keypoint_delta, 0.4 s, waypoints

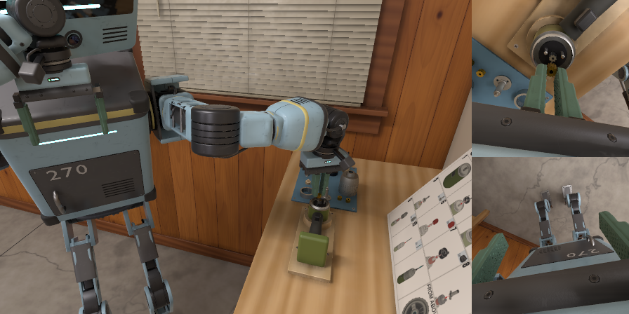R -317 245 550, 0 100 0, -92 0 -40, 110. L 223 507 721, -1 100 0, -98 -1 -20, 11. Base. Camera 615, -1 48 88, 100 1 0

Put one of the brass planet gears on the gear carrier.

L500510500505501501495501499 B500500500
